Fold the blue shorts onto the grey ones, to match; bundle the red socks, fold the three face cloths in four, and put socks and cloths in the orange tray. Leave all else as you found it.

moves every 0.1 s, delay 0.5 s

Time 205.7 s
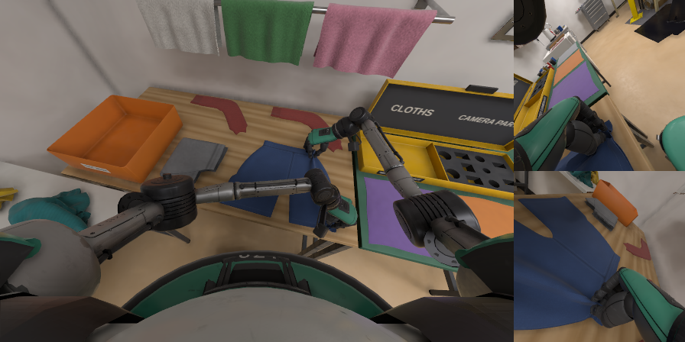C557 R558637360500600500403500525001t515533624i522549625m502550625r487547621l473549609e585581274 L563637287501600500403501525000t511462624i521451625m501449625r488453622l472451610e457580284 E500554

R497503501 L496504501
R497503501 L496504502
R497504501 L496504502
hold
R499503500 L498503501
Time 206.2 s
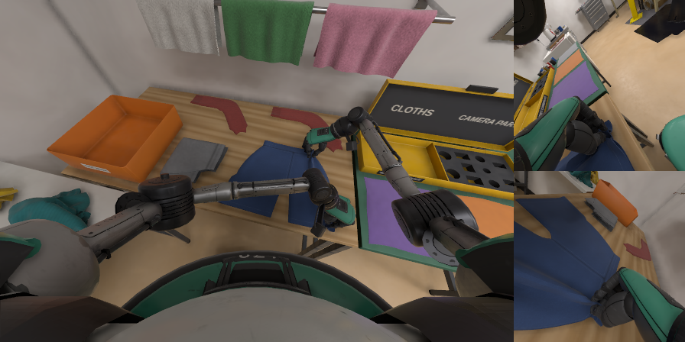C557 R556637360500600500403500525001t515534625i522549625m502550625r487547621l473549609e584581275 L562637288501600500403501525000t511462624i521451625m501449625r488453622l472451610e456580284 E500554

hold
hold
L498504500
hold
hold
L499503500
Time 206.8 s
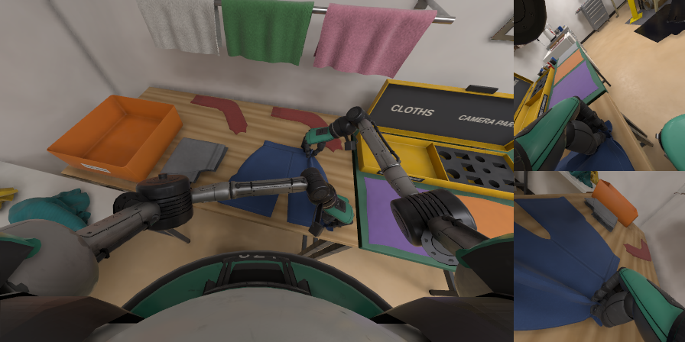C557 R556637360500600500403500525001t515534625i522549625m502550625r487547621l473549609e584581275 L561637288501600500403501525000t511462624i521451625m501449625r488453622l472451610e455580284 E500554

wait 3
R499501501500501499500 L498498501
R499499501 L498492501
R499497501499500499500 L498487501
R499494500 L498484501499501499500m504513494
R498492501500500499500 L497482501499501498500i497523488
R498492501 L496481501499500498500t509460478
R497492501500500498500 L494479501499500498500
R496491501499500498500 L491478502499500498500
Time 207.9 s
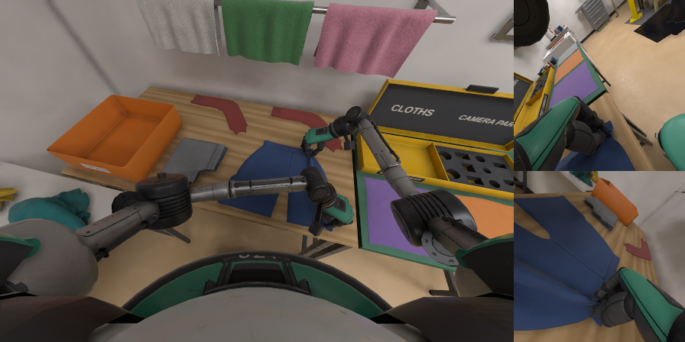C557 R555637360501600500403501526001t515534625i522550625m502550626r487547621l473549609e584581275 L560635288500600500403500525000t512461624i521451625m501449625r488453622l472451610e454579284 E500554

R495491502499500498500 L488478503499500497500t509459477
R494491502499500498500 L487479504499500497500m504513493
R493491502500500497500 L485479504499500497500
R492492502500500497500 L483479505499500497500
R491492502499500497500 L481481505499500496500
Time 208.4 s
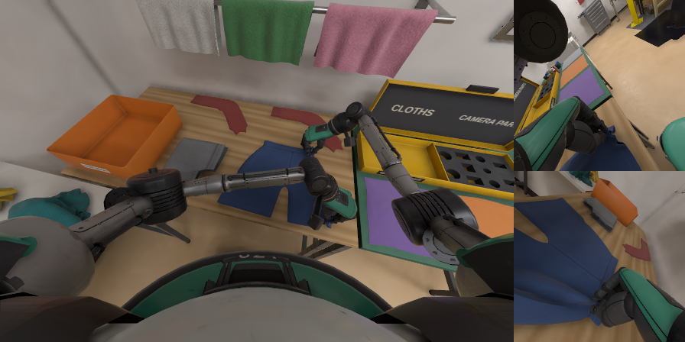C557 R554633360503600499403503526001t515534625i522550626m502550626r487547621l473549609e584580275 L558625289504600499403504526000t512461624i521451625m501449626r488453622l472451610e449578287 E500554

R491492502499500498500 L479482506499500496500
R491493503499500497500 L478484506498500496500
R490494503499500497500 L477485506498500497500
R490494503499500497500 L477487506499500497500
R491495502 L477489506499500496500
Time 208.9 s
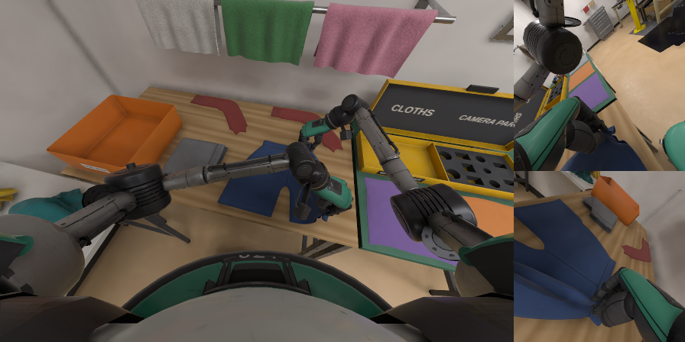C557 R551629361508600498404508526001t515534625i522550626m502550625r487547621l473549609e583579277 L550614291510600498404510526000t512461624i521451625m501449626r488453622l472451610e439576288 E500554

R491496502500500498500 L478491506499500496500
R490497503500500497500 L478493505499500497500
R491497503500500497500 L480494505499500497500
R492498502499500498500 L481495505499500497500
R493498502499500498500 L483497505499500498500
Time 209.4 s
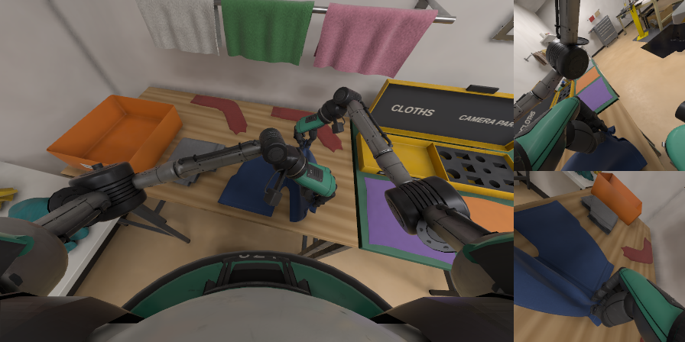C557 R546625363513599496404513526001t515534625i522550626m502549625r487547621l473549609e580578280 L538606294517598496405517525000t512461624i521451625m501449626r488453622l472451610e426574286 E500554

R494499502 L485498504499500498500
R496499501 L491499502
hold
hold
hold
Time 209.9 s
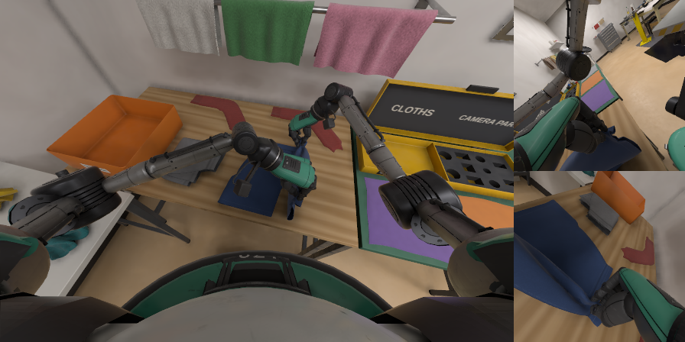C557 R542624364517598495405517526001t515534625i522550626m502549625r487547621l473549609e577576283 L528603297523597494406524525000t512461624i521451625m501449626r488453622l472451610e415573282 E500554

hold
hold
hold
hold
hold
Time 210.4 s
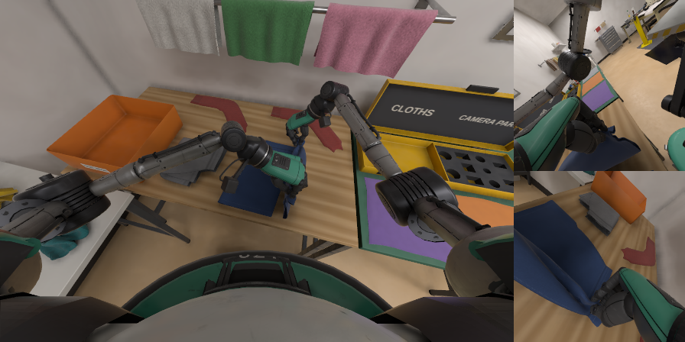C557 R540624364518598495405518526001t515534625i522550626m502549625r487547621l473549609e577576283 L525602298525597493407525525000t511461624i521451625m501449626r488453622l472451610e413573281 E500554

R498499500500500499500 L494498501499500499500
R496498501500499498500 L488497503499500498500
R493497501500499498500 L483498504499500497500
R492497501500500498500 L482499504499500496500e483495491
R492498502499500497500 L480499504499500496500e482495490
R491499502499500497500 L479500505499500497500
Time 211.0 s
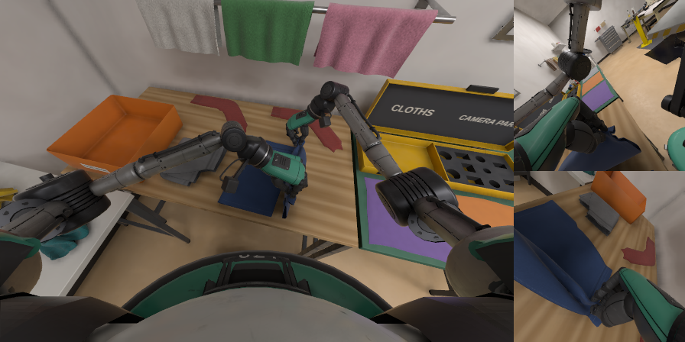C557 R540624364518598495405519526001t515534625i522550626m502549625r487547621l473549609e576576283 L524602298525597493407526525000t511461624i521451625m501449626r488453622l472451610e412573280 E500554

R490500502499500497500 L477503505499500497500
R490500503500500497500 L476504506499500496500
R490501503500500497500 L475506506499500495500
R490503503500500497500 L474508506498500495500
R490503503499500496500 L474510506498500496500
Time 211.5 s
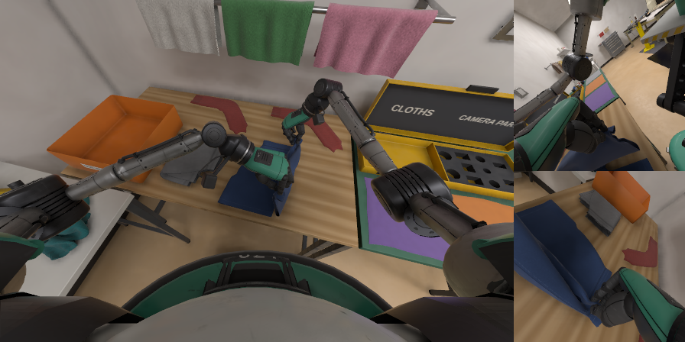C557 R536623365522597494406523525001t515534625i522550626m502549625r487547621l473549609e574575286 L514601301531595492408532524000t511461624i521451625m501449626r488453622l472451610e404571275 E500554

R490503503499500496500 L475512506499500496500
R490504503499500496500 L477514506499500495500
R491505503500499496500 L478514506499500495500
R492505502500499497500 L479515505498500495500
R493505502499500497500 L481517504498500496500
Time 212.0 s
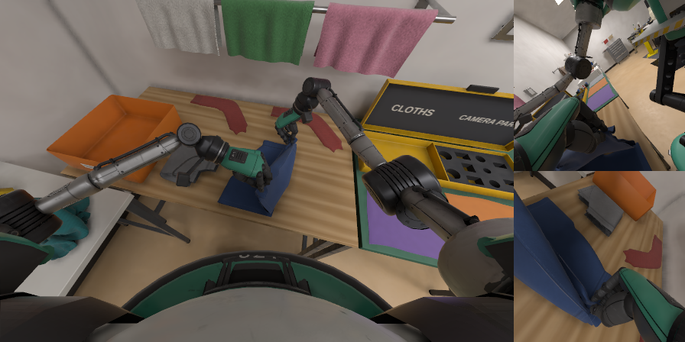C557 R531624366528596493408529525000t516534625i522550626m502549625r487547621l473549609e568573289 L501605304539592489411540523000t511461624i521451625m501449626r487452622l472451610e396571267 E500554

R493505502499500496500 L483517504499500496500
R493505502500500496500 L485517504499500495500
R495506502500500497500 L487517503499500496500
R496505502500500497500 L490517502499499496500
R497505501499500497500 L492515501499500496500
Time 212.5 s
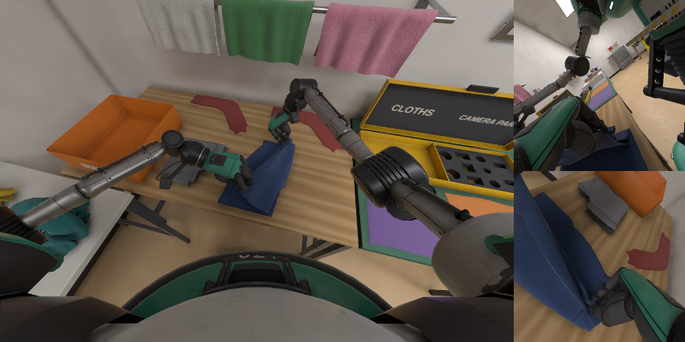C557 R527626368534594491409535524000t516534625i522550626m502549625r487547621l473549609e562570292 L491613307547587487416549522000t511461624i521451625m501449626r487452622l472451610e393572260 E500554

R497505500499500497500 L493514501499500497500e503503499
R498504501 L494513501499500498500e503502500
R499503501500500498500 L495511501499500498500e503503500
L498507500
R501501500
